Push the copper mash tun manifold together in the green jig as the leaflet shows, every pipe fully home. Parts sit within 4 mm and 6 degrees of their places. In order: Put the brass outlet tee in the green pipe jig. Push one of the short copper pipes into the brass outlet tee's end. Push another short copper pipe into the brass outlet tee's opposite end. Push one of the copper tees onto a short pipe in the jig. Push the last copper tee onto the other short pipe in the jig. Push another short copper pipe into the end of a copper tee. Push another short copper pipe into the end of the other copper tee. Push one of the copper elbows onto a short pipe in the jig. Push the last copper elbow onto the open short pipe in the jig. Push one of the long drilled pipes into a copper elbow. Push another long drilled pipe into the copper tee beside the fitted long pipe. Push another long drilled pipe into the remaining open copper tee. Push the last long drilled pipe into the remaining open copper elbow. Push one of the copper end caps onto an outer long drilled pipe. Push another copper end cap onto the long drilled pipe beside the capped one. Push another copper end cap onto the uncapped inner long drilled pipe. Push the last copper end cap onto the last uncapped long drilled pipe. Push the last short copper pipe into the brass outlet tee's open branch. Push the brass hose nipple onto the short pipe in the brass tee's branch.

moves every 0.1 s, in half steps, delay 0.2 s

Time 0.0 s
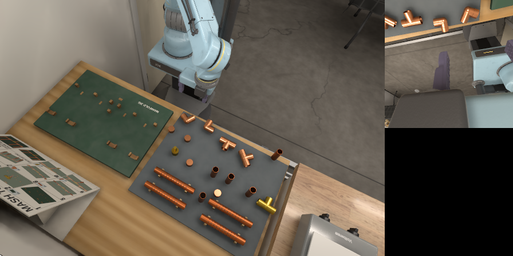C561 R521664364501600500412501547072e493584434

hold
B500504500
B500515500
B500530500
B500543500
B500551501
B500555501
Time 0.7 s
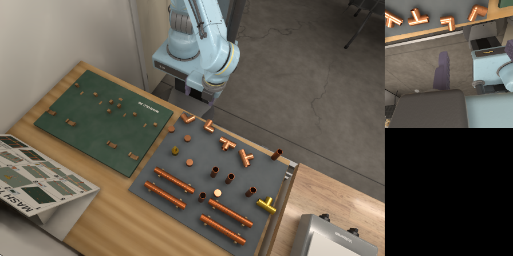C561 R531664358501600500412501547072e503584429

B501556500
B501551500
B500542500
B500529500
B500515500
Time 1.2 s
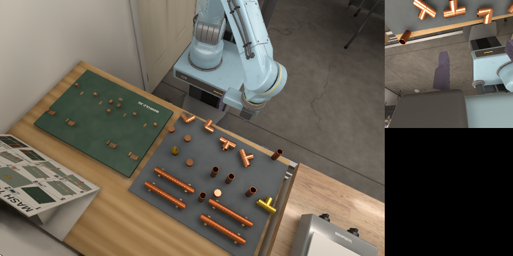C561 R557664345501600500412500547072e528584415

hold
hold
hold
hold
hold
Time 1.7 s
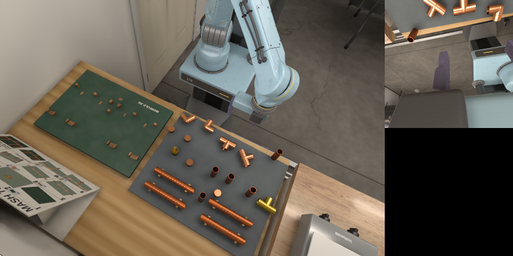C561 R559664343501600500412501547072e531584414

hold
R506498487
R514496473
R523494450500502500500
R532492432
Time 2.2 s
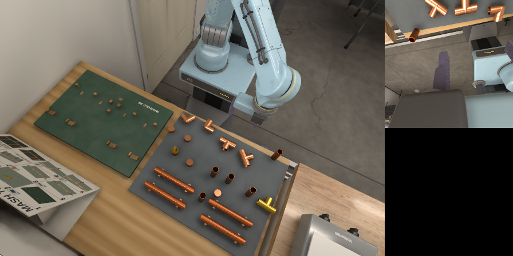C561 R561663341501600500412501547072e531586411

R542496412500502500500
R548500399499504502500
R548504399
R546506405500504500500
R541514416
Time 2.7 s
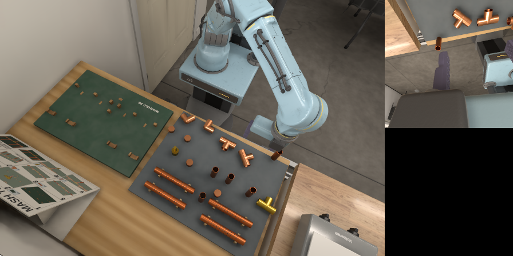C561 R572662317500600500413500549072e539600390

R538526424
R535542429497502500500
R531564434497504500500
R528584442
R521596452500502500500
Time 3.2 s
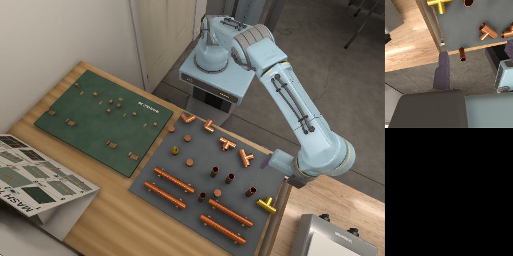C561 R582671297500600500414500551072e553624372

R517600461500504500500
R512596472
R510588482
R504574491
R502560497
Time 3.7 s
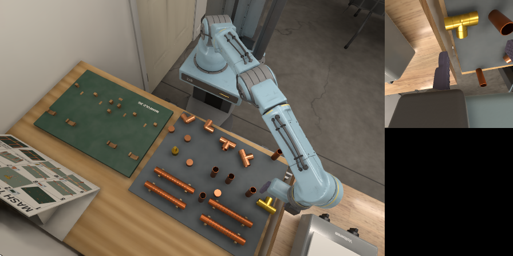C561 R586697287500600501415500553072e560646364

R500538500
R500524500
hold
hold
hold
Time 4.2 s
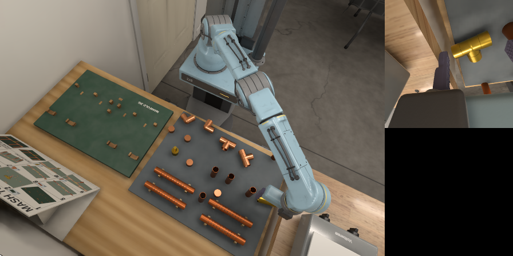C561 R587707286500600500415500553072e559649363

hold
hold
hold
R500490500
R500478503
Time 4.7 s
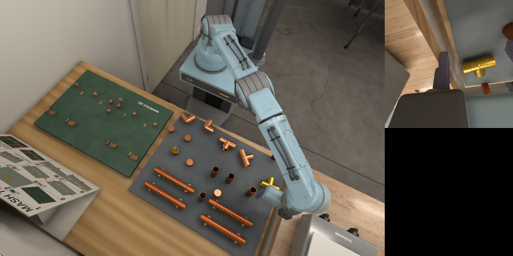C561 R587707286500600500415500553072e559649363

R503458507499498502500
R507442515500496500500e492460511
R513440531500492500500e482436519
R516450547500490500500
R523482558500486500500
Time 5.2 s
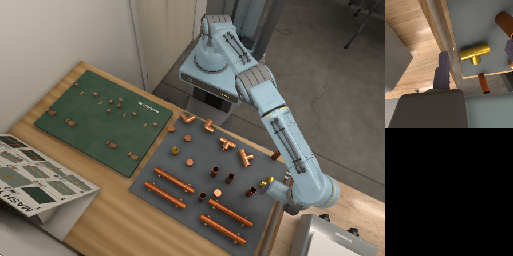C561 R588695290500600500414500550072e557640365

R525520559500486500500
R517554546501488498500
R512564532501488498500
R508556520
R505538511500496500500
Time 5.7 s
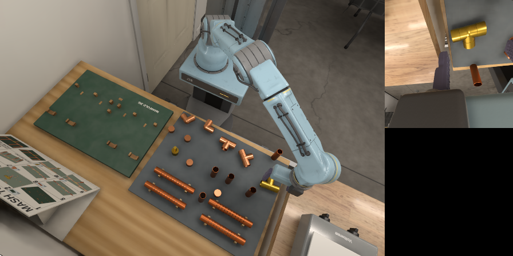C561 R593702303500600500408500540072e553628370

R500518503
hold
R500500500
hold
hold
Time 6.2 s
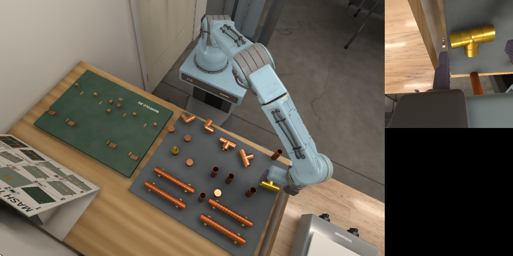C561 R594707305500600500407500538072e552629369

R500504500
R502510501
R500520503502498501500
R500528503
R502536501
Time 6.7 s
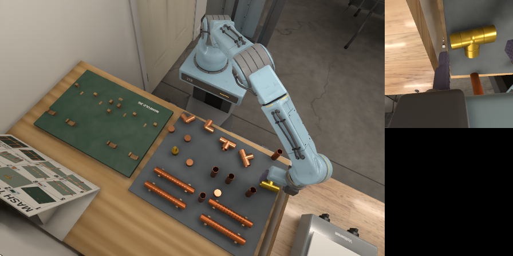C561 R594709305500600500407500537072e553630369

R499540502
R498532503
R496518502
hold
R500502500
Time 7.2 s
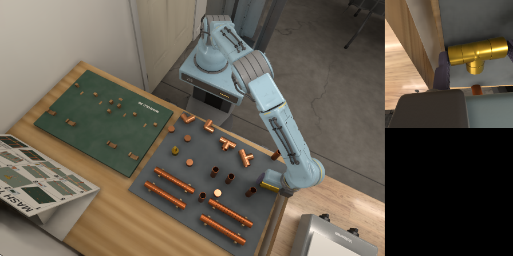C561 R594717305500600500407500537072e553634367

R500500500500500500460
R500500500500500500460
R500500500500500500460
R500500500500500500460
R500500500500500500490
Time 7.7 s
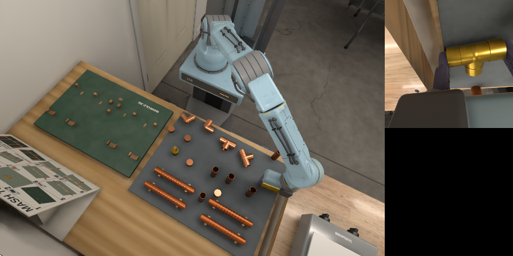C561 R593718305500600500407500537064e553634367

R500500500498500499490
R500500500498500499490
R500500500500500500500
hold
hold
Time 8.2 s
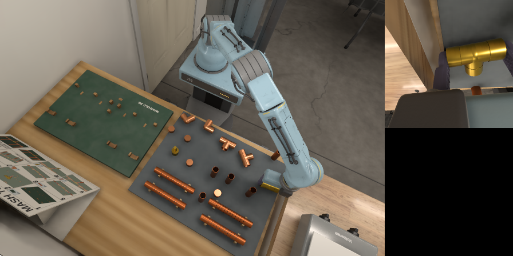C561 R593717305500600500407500537063e553633367

hold
hold
R496494502
R489486505
R472474512
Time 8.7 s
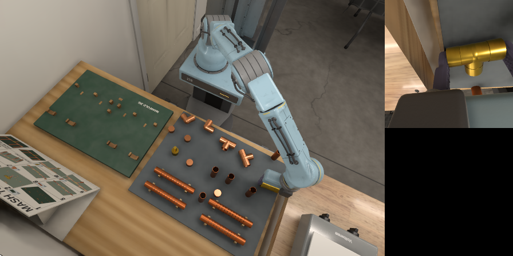C561 R593717306500600500407500537063e552633367

R455464522e456456518
R432452535500502500500
R413446544
R404444547
R402448549502502501500
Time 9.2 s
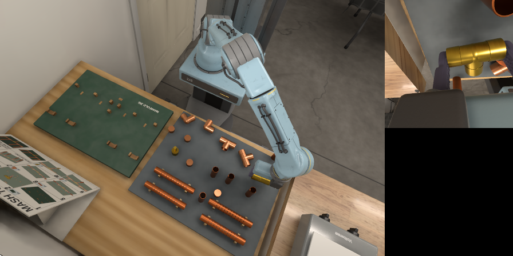C561 R578707313500600499408500538063e540619374

R399456551
R399468551501502498500e432450555
R393482552e432458555
R391490556502502501500e440464555
R394496555502502501500e445468554
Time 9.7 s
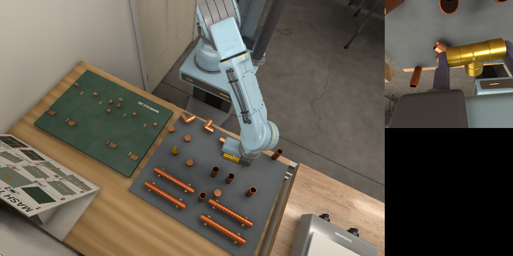C561 R550697327500600500408501540063e521603390

R391498556500502500500e448472554
R388500556500502500500e448474554
R390498557502502501500e451478553
R391498556502502501500
R391500556500502500500
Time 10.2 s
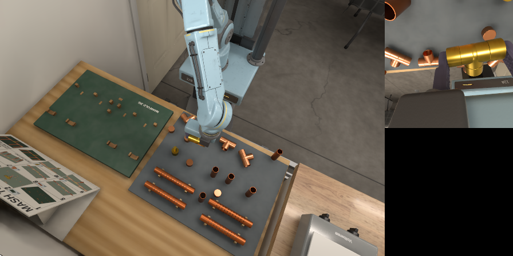C561 R520696343500600500409500541063e507595405

R392500554500502500500
R391500556
R391500556502504501500
R391502556e457500548
R392506554e454506546
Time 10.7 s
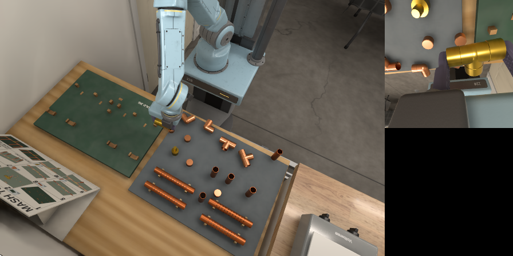C561 R490696358500600500410500543063e496592419

R391512556500502500500e454510541
R394520555e450516536
R396526555500502500500
R396530552
R405532549499502502500
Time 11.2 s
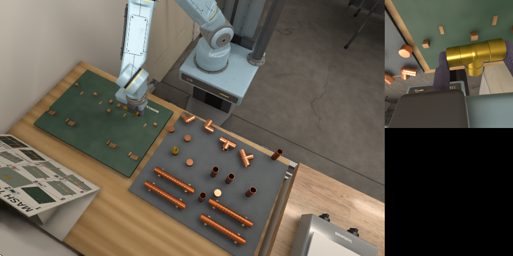C561 R461701373500600500411500545063e482596430

R424530540
R443526529502502501500
R467520516502502501500
R488514506
R496506502
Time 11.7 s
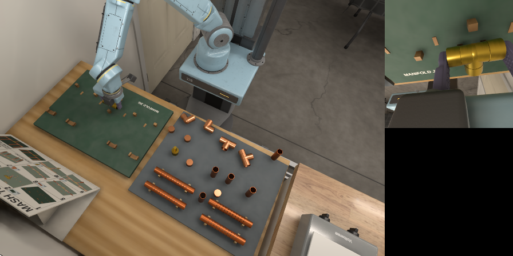C561 R442708382500600500411500546063e472602434

hold
hold
hold
R501504498
R503508500500502500500
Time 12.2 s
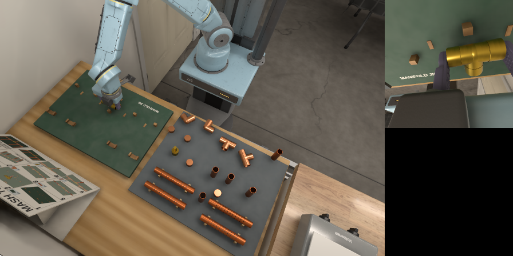C561 R442709383500600500411500546063e472603434

R504514498
R504516498
R501518498
R500516500
R500512500
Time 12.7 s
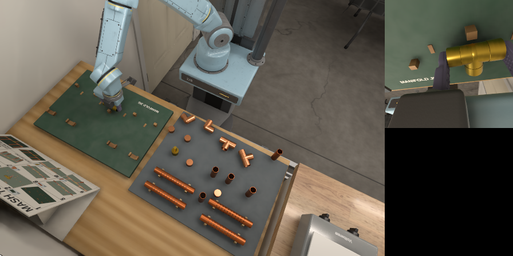C561 R442713382500600500412500547063e470605432

R500508500
R500504500
hold
hold
R500500500500502500510
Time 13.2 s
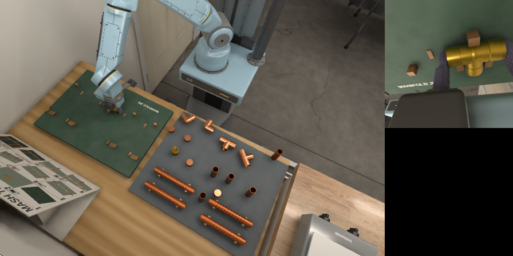C561 R442715382500600500412500547063e470606431

hold
hold
hold
hold
hold
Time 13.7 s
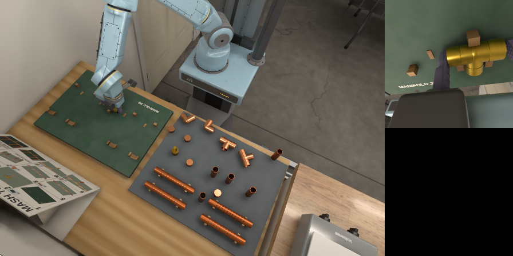C561 R442715382500600500412500548072e470606431

hold
R503496500
R503484500
R504470498500498500500
R511456498500494500500e516478519
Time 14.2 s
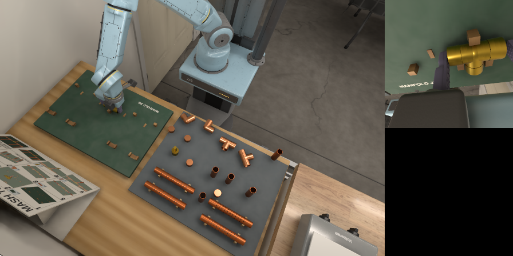C561 R442714382500600500412500548072e470605432

R523448494504486498500
R547452489509472497500
R573464483515458496495
R598478478521442495500
R612488476525432496492
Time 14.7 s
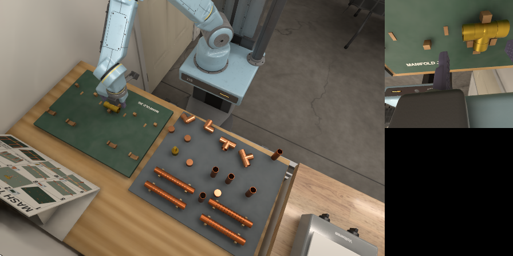C561 R453702380501600507404499528072e478598432

R620492471527426499500
R623492471529424503489e549494439
R620490471527424507500e553496437
R618490470526424511490e565496435
R618490467523426516500e573500434
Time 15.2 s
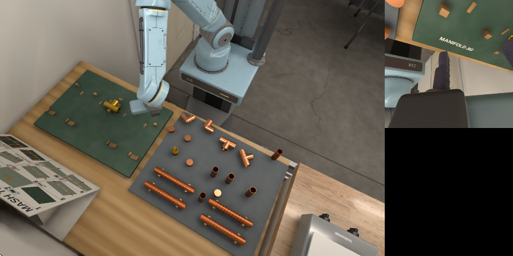C561 R485699372487595529408500460061e491595417

R617492465519426518497e579502436
R617492465518426520500e584504439
R620490464516424523497e592506442
R619490461512424525500e597508448
R618492460506426526497e600510458
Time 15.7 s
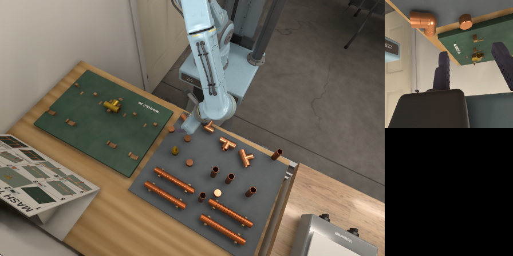C561 R517696363450584523457500410052e513596400

R619492459503426527500e602512466
R622490458501424527497e605512475
R625488458495424525500e602510483
R625490458492424526497e599512491
R628490455487424525500e594512497
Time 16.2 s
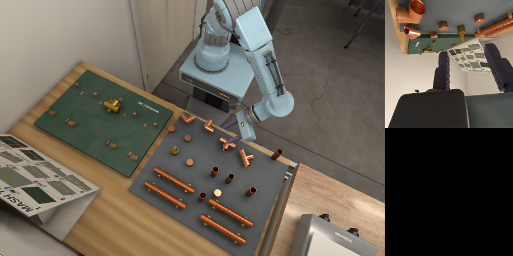C561 R550693352429567480527500404046e541599392

R627492457484426523500e585514503
R619498461483430517500e574516503
R606508467484440513497e558520497
R579520474486454510500
R550530484491470506500
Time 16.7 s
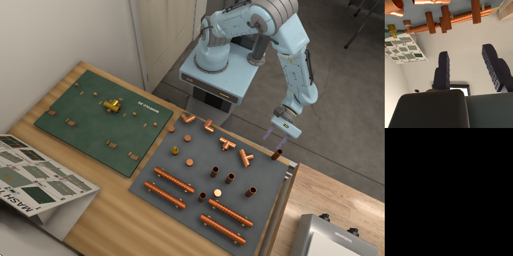C561 R583692341448547429581500441040e563603391

R523530492496486502500
R507524497498496499500
R498514499
R497506500500500500500
hold
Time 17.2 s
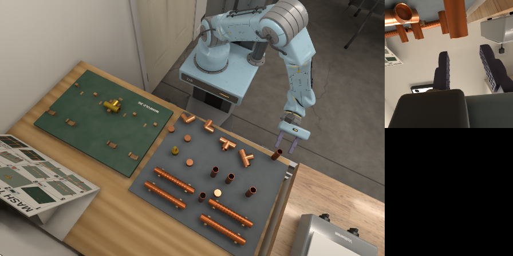C561 R590699338458542420588500453040e569609388

R500500500
hold
hold
R498500499
hold
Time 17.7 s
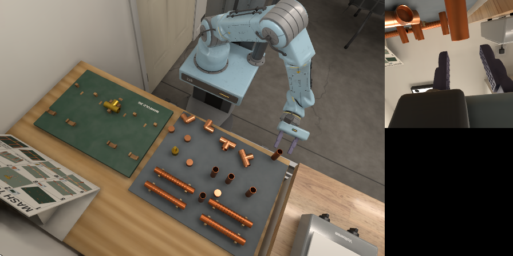C561 R590699338458542420589500453040e569609388

hold
hold
R500510500
R500522500
R500540500
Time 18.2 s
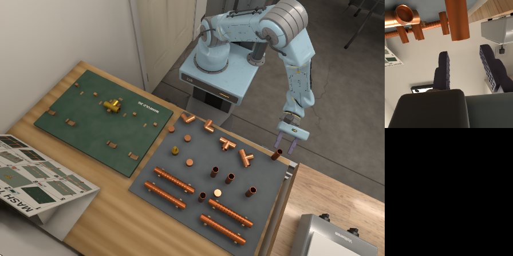C561 R590700338458542420588500453040e570609388

R500550500
R504548498
R507538497e512532479
R507520497
R505508496
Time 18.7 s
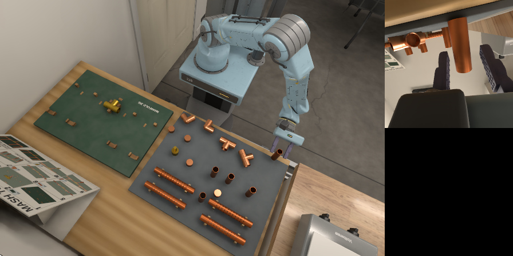C561 R591711338458542420588500453040e574618383

R504504498
hold
hold
R500498500500500500460
hold
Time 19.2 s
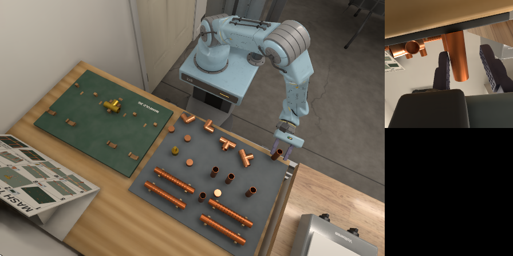C561 R591712337458542420588500453040e575619382

hold
hold
hold
hold
hold
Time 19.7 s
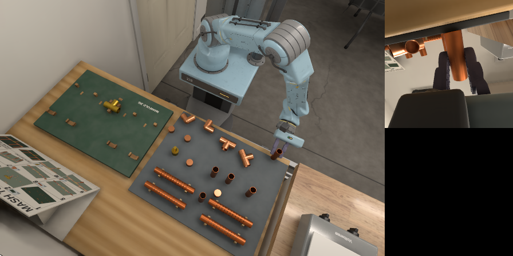C561 R591712337458542420588500453020e574619382

hold
R496494502
R488486504504504498500
R470474508509510494500
R449464513516516491500
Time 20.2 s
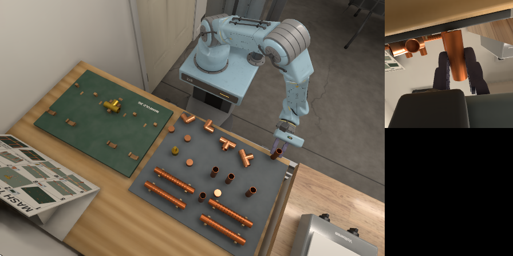C561 R590711338457543421588500452020e573618382

R426454522522526486500
R409448529525532481500e392434529
R397448533526536479500e382434540
R392454532526536477500e387440550
R391464534525536474500e389446554
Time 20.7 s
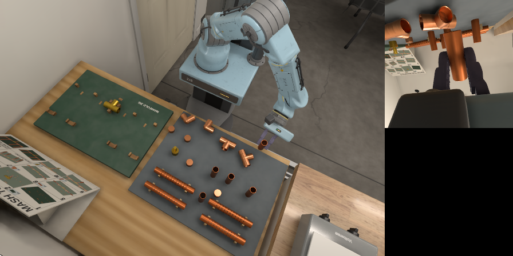C561 R570699344448564443574500433020e549602389

R387476536524538473500
R388490534522536472500
R390498536519534469500e431468564
R388502534516536470500e452466569
R393502535514534469500e455474561
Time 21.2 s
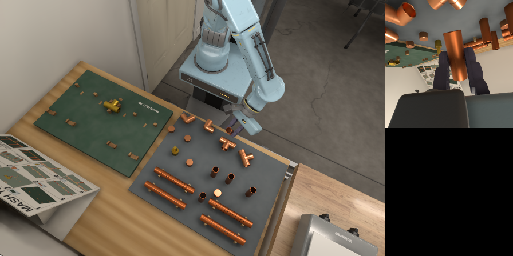C561 R539693354455586476548500412020e524590405

R390502536513536468500e460478557
R386502538511536466500e469482552
R388502534507536466500e470490543
R387500533505536465500e464496534
R390502533504536466500e456504525
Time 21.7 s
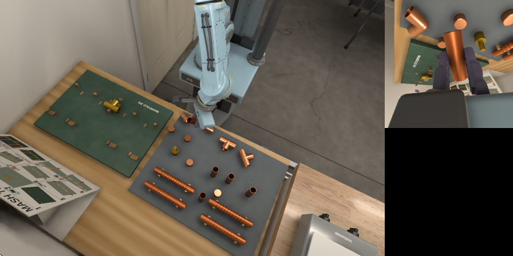C561 R510694364480598496516500401020e514585420

R393504531501536467500e438512523
R393510531498536464500e416522527
R393516531496534463500
R392526529494536464500
R397532526491536467500
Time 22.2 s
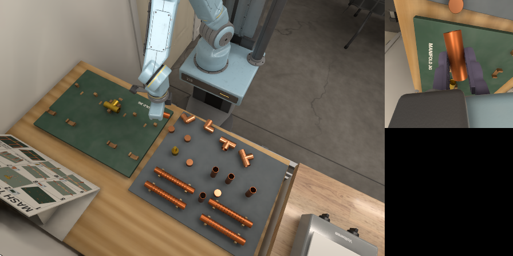C561 R480696372513599497482500402020e494589428

R402540525490532469500
R415546521489528473500
R438544515491522482500
R458542512494514488500
R477534506497508493500
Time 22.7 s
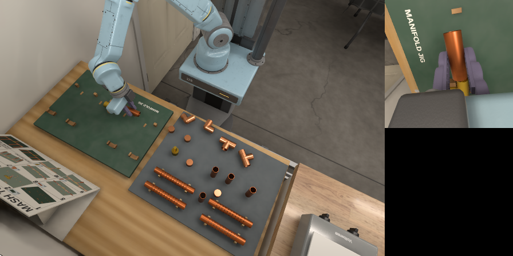C561 R456706378536592482455500411020e469604437

R491522503
R497510500
hold
hold
hold
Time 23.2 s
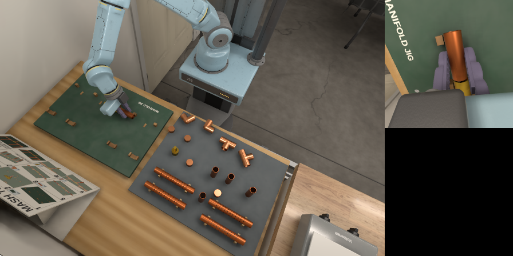C561 R452712379538590480452500412020e464609438

hold
R500504500
R499506502
R496508502
R494508501
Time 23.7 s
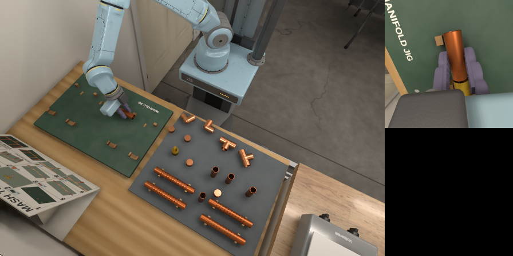C561 R452713379538590480452500412020e464609438

R494510501
R495508504
R494504505
R491502506
R489502505
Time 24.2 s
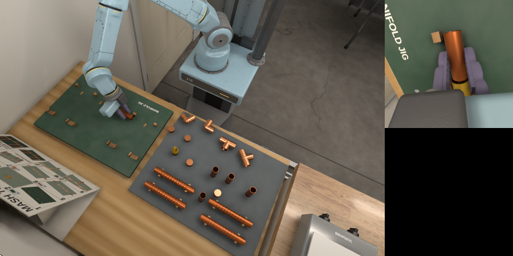C561 R451714380538590480452500412020e463611438

R489500505
R489500505
R491502506
R491502506
R492502504
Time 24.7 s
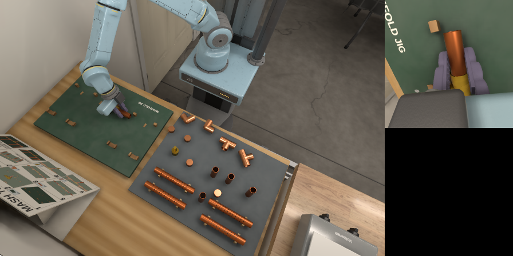C561 R448715381538590479452500412020e462612439

R493500503
R496502502
hold
hold
R499502502500500500511
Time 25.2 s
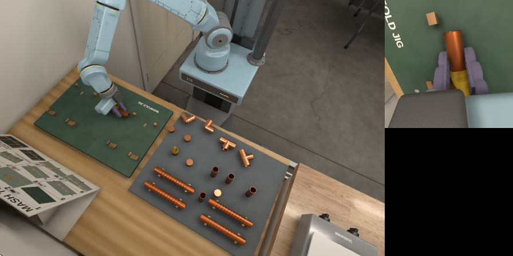C561 R447715382538590479452500412020e461612439

hold
R500500500
hold
hold
hold
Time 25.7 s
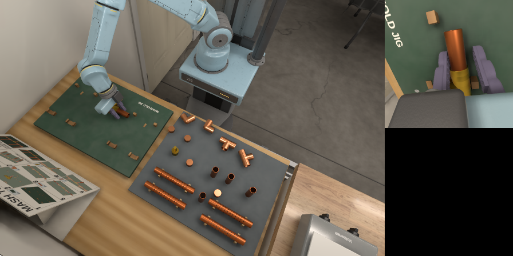C561 R447715382538590479452500412031e461612440

hold
R502498501
R504490501
R506480499500502503500
R513464492504512508500
